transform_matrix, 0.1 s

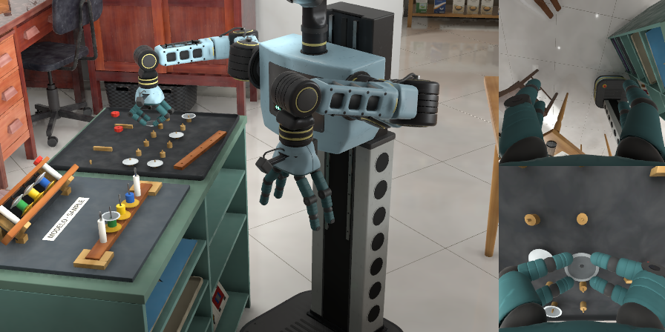R 168 -578 47, 0 0 -100, 58 -81 0, 19, tips 19 -18 109, 19 18 109, -19 18 109, -19 -19 109. L 518 402 276, 0 0 -100, 0 -100 0, 112, tips 19 66 131, 19 -66 131, -19 -66 131, -19 66 131. Base. Camera 1387 1266 947, -59 -68 -43, -74 67 -2
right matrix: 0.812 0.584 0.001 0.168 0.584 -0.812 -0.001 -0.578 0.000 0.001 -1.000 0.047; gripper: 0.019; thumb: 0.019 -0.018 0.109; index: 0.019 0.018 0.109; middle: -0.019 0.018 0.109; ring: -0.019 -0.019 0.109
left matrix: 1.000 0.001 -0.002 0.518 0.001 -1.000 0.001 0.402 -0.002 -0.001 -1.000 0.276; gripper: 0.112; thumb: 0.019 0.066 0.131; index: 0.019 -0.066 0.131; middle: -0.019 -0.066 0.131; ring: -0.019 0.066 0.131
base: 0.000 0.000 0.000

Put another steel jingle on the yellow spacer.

right matrix: 0.811 0.585 0.000 0.204 0.585 -0.811 0.000 -0.542 0.000 0.000 -1.000 0.065; gripper: 0.004; thumb: 0.019 -0.016 0.108; index: 0.019 0.015 0.107; middle: -0.019 0.015 0.107; ring: -0.019 -0.016 0.107
left matrix: 1.000 0.001 -0.004 0.519 0.001 -1.000 0.000 0.402 -0.004 0.000 -1.000 0.276
